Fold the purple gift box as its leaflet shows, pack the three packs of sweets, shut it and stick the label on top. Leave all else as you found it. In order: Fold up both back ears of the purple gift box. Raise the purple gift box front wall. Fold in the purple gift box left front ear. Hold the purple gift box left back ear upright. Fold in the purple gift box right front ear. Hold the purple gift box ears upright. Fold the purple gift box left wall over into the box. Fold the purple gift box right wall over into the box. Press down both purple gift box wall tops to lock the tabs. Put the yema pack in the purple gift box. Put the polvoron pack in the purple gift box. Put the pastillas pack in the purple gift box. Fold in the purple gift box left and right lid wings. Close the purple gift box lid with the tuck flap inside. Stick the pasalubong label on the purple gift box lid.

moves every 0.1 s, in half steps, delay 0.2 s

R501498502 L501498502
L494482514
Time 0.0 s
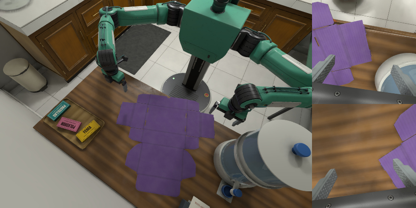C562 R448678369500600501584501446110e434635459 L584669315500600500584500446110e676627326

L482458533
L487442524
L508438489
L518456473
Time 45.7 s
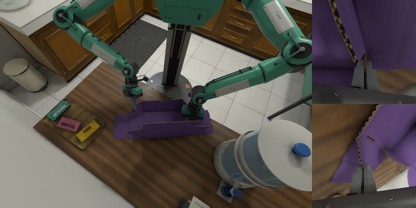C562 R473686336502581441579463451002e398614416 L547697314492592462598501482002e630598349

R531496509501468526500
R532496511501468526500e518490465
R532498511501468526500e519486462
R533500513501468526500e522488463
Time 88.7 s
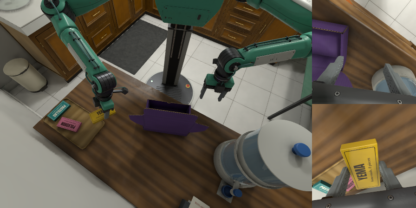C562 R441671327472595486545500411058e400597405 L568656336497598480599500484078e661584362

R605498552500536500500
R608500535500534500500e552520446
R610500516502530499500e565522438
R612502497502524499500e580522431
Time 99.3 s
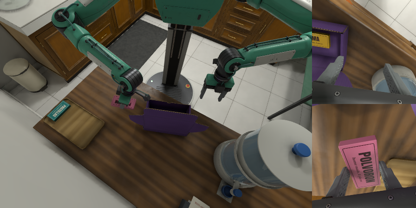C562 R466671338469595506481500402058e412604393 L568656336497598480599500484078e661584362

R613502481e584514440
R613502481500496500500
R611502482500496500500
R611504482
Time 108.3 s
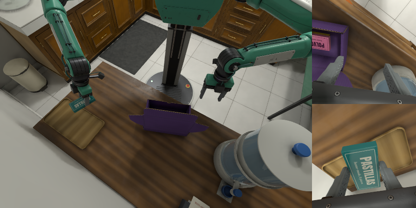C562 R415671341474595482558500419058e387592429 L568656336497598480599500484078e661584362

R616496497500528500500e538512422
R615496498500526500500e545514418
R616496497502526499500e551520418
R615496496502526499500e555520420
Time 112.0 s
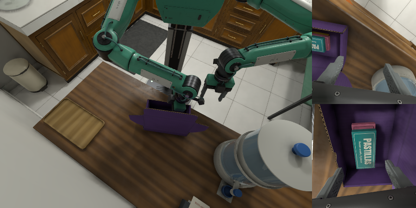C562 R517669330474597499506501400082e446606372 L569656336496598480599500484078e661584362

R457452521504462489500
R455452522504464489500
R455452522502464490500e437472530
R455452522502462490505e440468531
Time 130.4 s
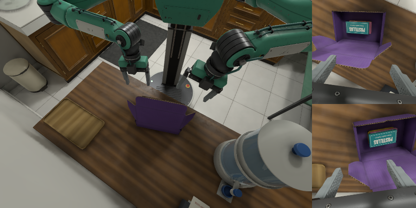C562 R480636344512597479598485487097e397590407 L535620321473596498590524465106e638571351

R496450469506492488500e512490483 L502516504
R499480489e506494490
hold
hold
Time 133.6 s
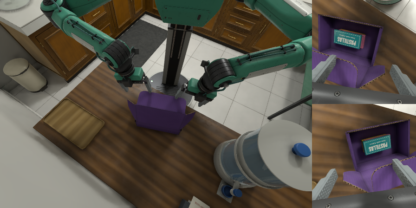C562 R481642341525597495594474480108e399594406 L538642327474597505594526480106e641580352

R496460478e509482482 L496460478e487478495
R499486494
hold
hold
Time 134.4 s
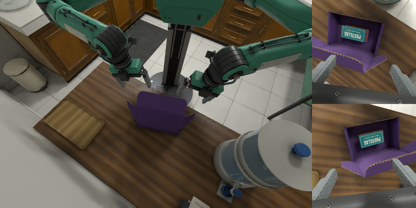C562 R481631337525597495594474480108e400590403 L537631323475597505595526480106e639575351

R483530424498512496500 L486528425500488504500
R487542449497520493493 L493542448500480509494
R491550476495528489500 L500550473499472512500
R491552491494532487500e497522508 L504554489498468514500e518532505
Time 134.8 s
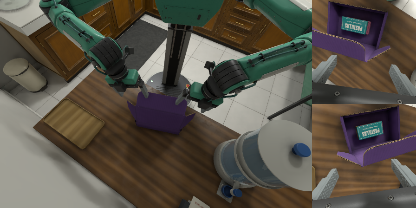C562 R478635323527596493593472475097e404593399 L534635310473596505595528485097e634580349

R497556499495532489500e488526521 L503556496499470512500
R501556502495528494500e494534516 L502556499500472509500
R516544510497524495500e498530510 L492542515501476506500
R531522518498520496500 L481524529498480505500
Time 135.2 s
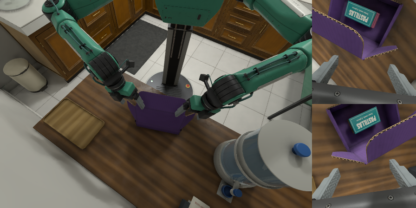C562 R476647321532593484583464457097e402599404 L535647307464593498593536505097e637586350

R540508523496516497500 L473510537497484504500
R542506522496514495500 L473506535498486505500
R542506518496510495500 L471506532498490505500
R539510517496506495503 L474508528498494505500
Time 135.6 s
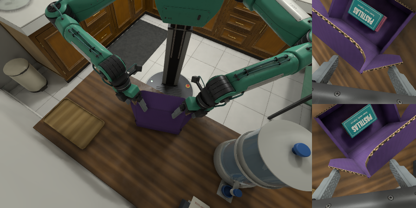C562 R482652324531592477575461447097e401602404 L530652312462592492590539518097e637588350

R533514522494498496500 L482514531495500507500
R523520529490492498500 L492520535492508506503
R516526534488486499500 L500526538491514504500
R515532535488482499500 L502530537491518504500e512514506
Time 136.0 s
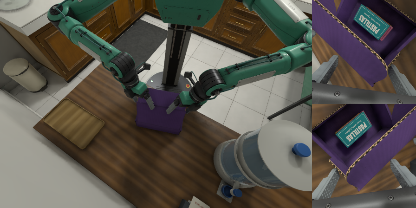C562 R489654328533591473573458446100e402604405 L526655318459590489588543519097e638590351

R513536532493480499500 L502534532494518505500
R512542530496478500497 L503538530495520504500
R510544526496478500500 L502540528497522504500
R509542524497478499500 L503540525497520504497
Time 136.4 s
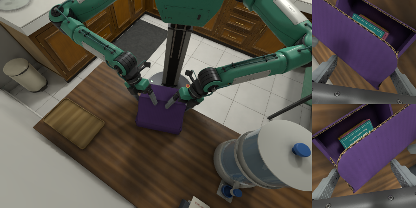C562 R491661334537588471578454459101e400608409 L526661325455589489589546506101e640593352

R507526514 L501524515498512501500
R503510507e501498497
hold
hold
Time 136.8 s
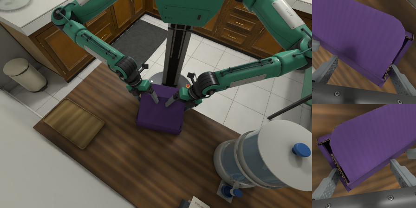C562 R493668338541588475582453469098e399610411 L526668329453588493588546495099e641597353

hold
hold
R495482504501492511500 L501506493505512506500
R492466506501488521500 L501516484511522513500
R490456507504486527500 L503522479512524516500
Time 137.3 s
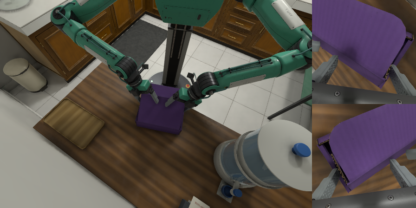C562 R492667338539589475584455470098e399609410 L526668328452588496588548493098e641598353

R491458509504486527494 L503522483510520515500
R496458520502488528500 L501522488507516510500
R504460531499492529484 L500522496504510505500
R515460546497498530500 L500520500
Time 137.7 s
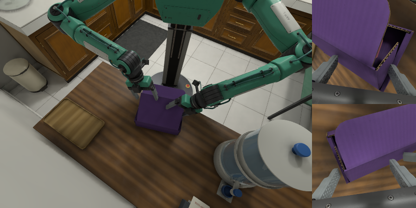C562 R490659340523595480594472478092e401602405 L526673324444582510581557484098e641605354

R525468557495500531476 L502520504500502500500
R541500567495502527500e539490452
R553532568495502522485 L502510504499500498503
R547548553496500515500 Le495500498
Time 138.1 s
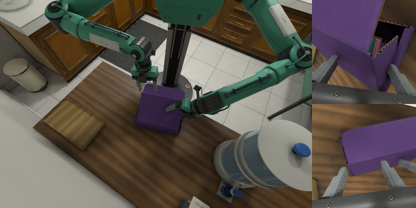C562 R494653349505597477597490479052e407598397 L526675324443581512580558483097e640608355

R535550536498500510500
R517548512498500505500
R503544492
R496536478
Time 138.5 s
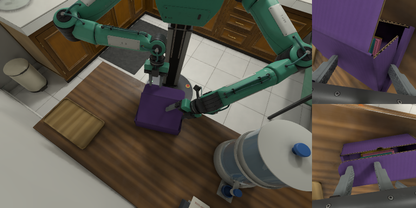C562 R502664359495597475598500479040e415603390 L526675324444582512580557483099e639607354

R493530472
R493524468
R494520469
R496516482 L502512504498502492500
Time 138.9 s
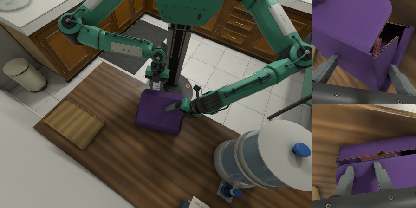C562 R501670354495597475598500479040e416606391 L526675324444582512580557483099e639607354

R501516497 L498516505497502484500
R501514502 L496518506495500480500
R501512502 L495520504497500479500
R499514503 L497518504498500481500
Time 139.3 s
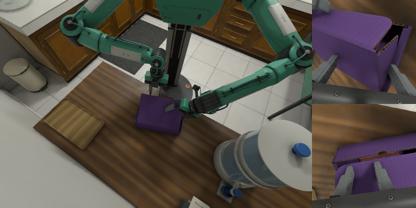C562 R501674352495597475598500479040e416608391 L526676324450586511584551482099e636604352

R500516504 L498516505498500486500
R500516504 L500514504497500488500
R501514502 L498516505498500487500e473490491
R500514500e504502498 L498516505498500487500
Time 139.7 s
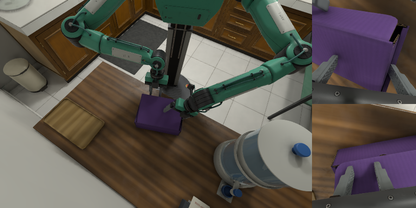C562 R501677353495597475598500479040e416610391 L525678324462592508590539480099e630601350

R501514502 L497516504499500489500
R501516502 L500516504499500489500
R500514504 L500514504499500489500
R501496515 L502510504497498488500
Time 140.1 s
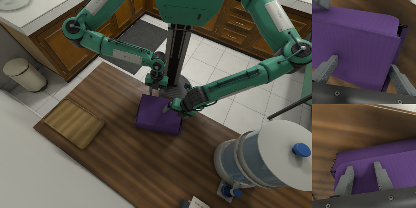C562 R501680353495597475598500479040e417611391 L525679324469595507593531480100e625598348

R498478528 L504504505497498488500
R487468533499502498500 L508498503498498487500
R470468530499504498500 L508494503498500487500
R447470523499508494500 L508496503496500482500
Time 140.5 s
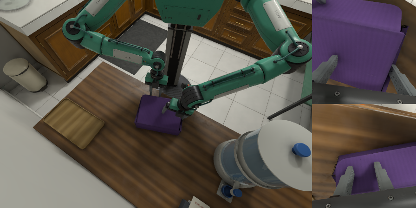C562 R500678357495597475598499478040e414610393 L525680324479598505595522480101e621596347

R425474516498512492500e430472567 L507502505494500478500
R409476510499514489500e424468583 L505510506494500474500
R404478508499514489500e428464590 L503514505495500471500
R403478506497514490500 L503516505494502469500
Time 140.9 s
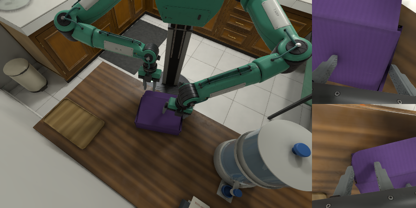C562 R488673361498597474596495472040e401605406 L526680325490599502597510480101e615593346

R410480506497512490500 L502516504494500474500
R444486504499508494500 L502512504495500485500
hold
hold
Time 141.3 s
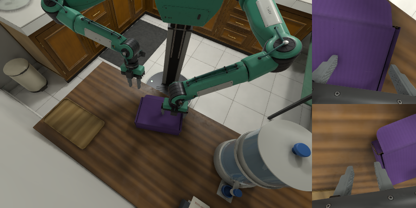C562 R469669362503596473592487464040e389599425 L526682325508600498597492479099e606591345

R504500498 L505510502
L504510503500500496500
hold
L504496503
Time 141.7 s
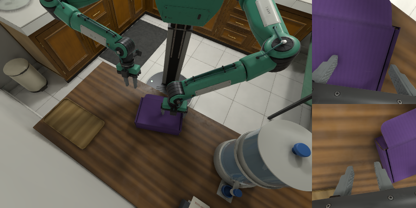C562 R469669362503596473592487463040e389599425 L526682325508600498597492479100e606591345

L504472503e495478498
L507450501498500501491
L518442496497500508500
L535454490497500517465
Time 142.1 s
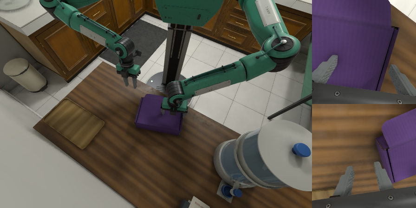C562 R468669362503596473592487463040e389599425 L526679325509600498597490479101e606588345

L553468481496498529500
L566476475495498536460
L572480474494498538500e631510533
L570480475493498541460e626514541
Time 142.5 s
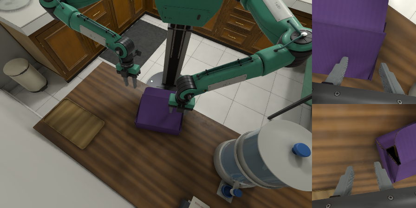C562 R469669362503596473592487463040e389599425 L535670322491599495598508480040e626586347

L570482475493498541500e621516549
Re501502497 L556486482495498531500e593520542
L529490491497500517500e544510523
L505496497e510506506
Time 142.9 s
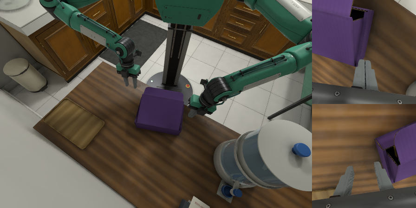C562 R469669362503596473592487463040e389600425 L548667317467594491593531480000e651588356

hold
hold
hold
R522500527498492505500 L475498512507502505529
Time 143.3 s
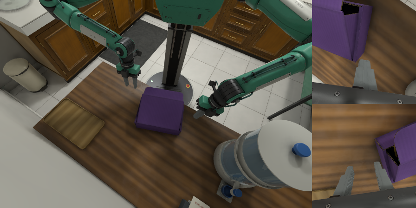C562 R468669362503596473592487463040e389599424 L550666316463592490592535480000e652589357

R542502551498484510500 L445500520513504514540
R554504561496482511500 L429500523517504516540
R555504555496482511500 L430500520517504516540e458526482
R559508545498484510500 L431498522515506517540
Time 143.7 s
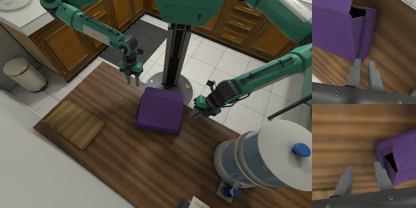C562 R475669369500596472595491471040e391601421 L541666319456590498589542481043e648593355

R562512528500488509500e543524433 L436502520514506515537
R570514507499494507500 L450514515512504512500
R573516491 L466528512509502509500
R575520484499498503500 L484538508
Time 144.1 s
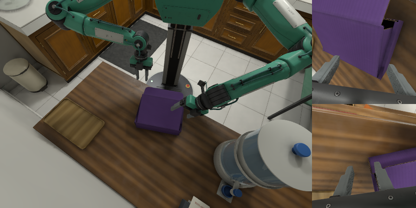C562 R488672375497595470598497480040e400607409 L527668322448585509583553483100e640598353

R575520482499498503500 L495540504
R575520482499500503500e575528435 L502534504
R569518482499500503500 L502526504
R543510488
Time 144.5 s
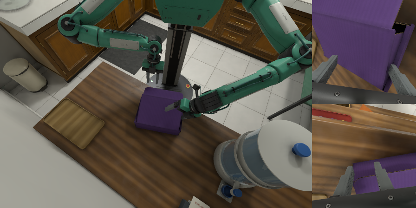C562 R503676371495595470598499480040e414614395 L525675323446583511582555484100e638604353

R516504497500500500500
R500500500
L499514503501500502500
hold
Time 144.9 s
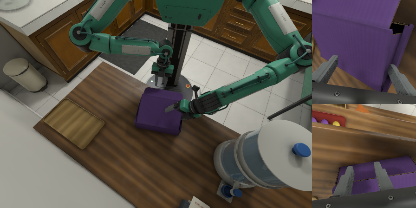C562 R509678369494595470598500480040e420616391 L525676323446584511582555484098e637604353

hold
hold
R499498498
hold
hold
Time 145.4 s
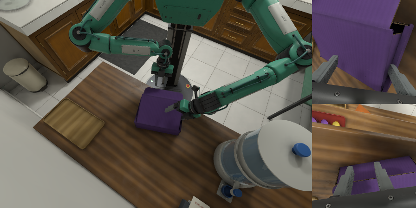C562 R509678369494595470598500480040e420616391 L525676323446584511582555484098e637604353

hold
R498506487
R494510474
R493508468
R494502469
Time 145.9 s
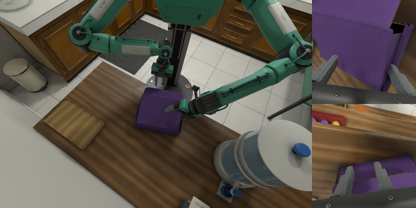C562 R508679367494595470598500480040e420616391 L525676323447584511582555484098e637604353

R494500469
R493502468
R493504463e500490496
R493506463e502490495
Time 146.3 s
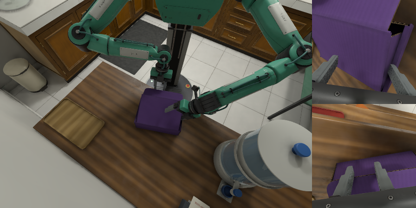C562 R507679361494595470598500480040e419615391 L525676323447584511582555484098e637604353

R493506463e502492495
R493506463
R493506463
R492506464
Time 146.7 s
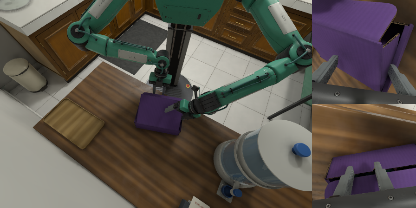C562 R506681354494595470598500480040e420614390 L525676323447584511582555484098e637604353

R495504476 L502512504
R497500490
hold
hold
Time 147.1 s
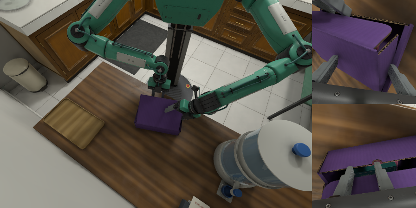C562 R504682348494595470598500480040e420614390 L525676323446584511582555484098e637604353

R499500498 L497516504500500496500
L495520504498500487500e472492489
R498500496 L495522504497502484500e466484485
R497498495 L495524504497502484500
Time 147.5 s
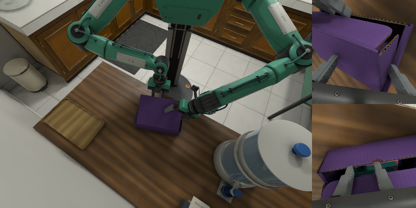C562 R504682348494595470598500480040e420614390 L525676323450586510584551484100e635603352

R500498496 L495524507496502482500
L496522506496502482500
L496522506497502484500
R498500501 L498520505498500486500
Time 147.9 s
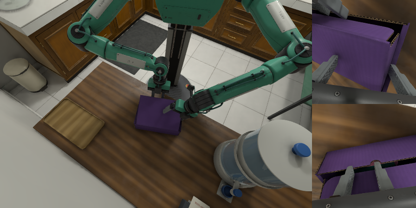C562 R504682347494595470598500481040e420614389 L524678323461592507590540482099e629599349

L498520505498500487500
R499500503 L498520505498500487500
R500500504 L496520506498500487500
L498520505499500489500
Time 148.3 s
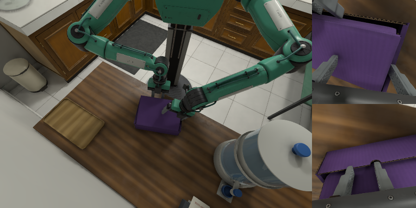C562 R504682348494595470598500481040e420614390 L523679323471596505594529481099e624596347

hold
R500500500
L501512506501500502500
hold
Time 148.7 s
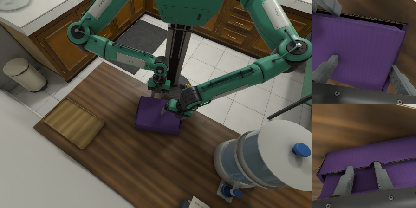C562 R504683348495595470598500481040e420614390 L523680323476597504595525481100e620595347

hold
R493490519 L503510505500500496500
R486478536 L504506505499498489500
R472472544499502498500 L505502506499496485500
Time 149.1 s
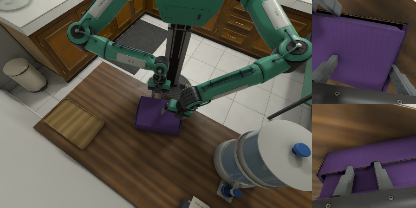C562 R504682349494595470598500481040e419614390 L523680323477597504595523481100e619595346

R459472540499504498500e454478533 L505500506498496483500
R439472529499506494500e439468549 L504502505496498478500
R418470519500510491497 L505508502494498469500
R402472514501512488500 L504514500493500466500e424486494
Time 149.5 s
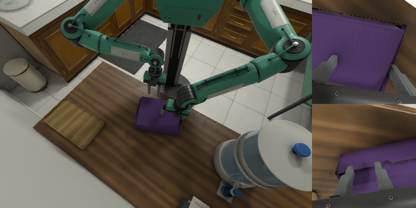C562 R496676356496595469598497478040e410610397 L524681323489599502598511482101e613592345

R394472511501512488500 L502516499493500468500
R393472509499512489500 L501512502495500480500
R403474506499512489500 L503504501
R440482504501508493500
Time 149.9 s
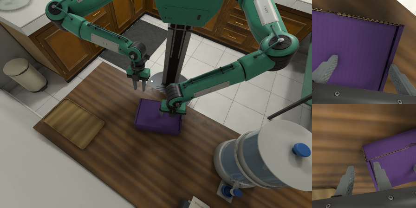C562 R472670359502595470594488469037e393602418 L524683324509600498598491483100e602589345

R479492501501504497500
L504506500501500497500
hold
hold
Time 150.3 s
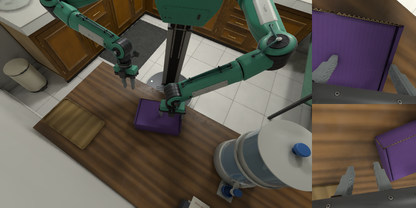C562 R466668359504595470593486466037e389600426 L524683324509600498598491483100e601589345

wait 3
R504500503
hold
hold
R503498501
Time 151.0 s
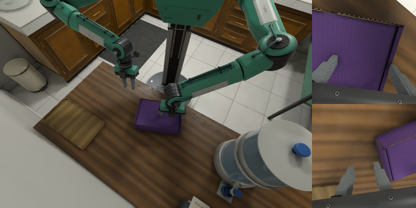C562 R466669360503595470593486466037e389600426 L524683324509600498598491482100e601589345

hold
R502490495498496505500 L505492502
R498474483494488514500e508488479 L505466502
R497462475491480522500e509480472 L508442507497498499492
R496460473490478525500 L513428518495498504500
R499460474490478525500 L525426534492500511470
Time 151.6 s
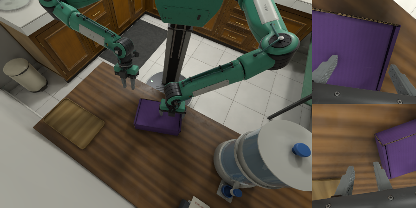C562 R465664355496594466597495476037e390598423 L524675324509600497598490483092e603585345

R498460472490478525500 L535420550488500517500
R498460472490478525500 L543418562485498520475e593444513
R496460473489478523500 L545418567486498522500e594444519
R496460473489478523500 L546420569486500522474
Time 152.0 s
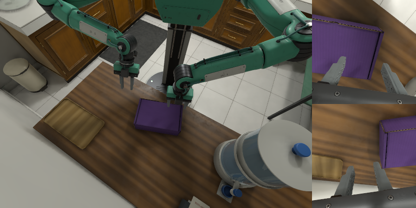C562 R465656349486590458599511492037e392595418 L532659335497599488599501484047e619574346

R496460473489478523500 L546418569484500523500
R496462473490478525500 L547420571484498523474
R496460473490480525500 L546418569484498523500
R496468478492484520500 L538436555488498517500e567476534
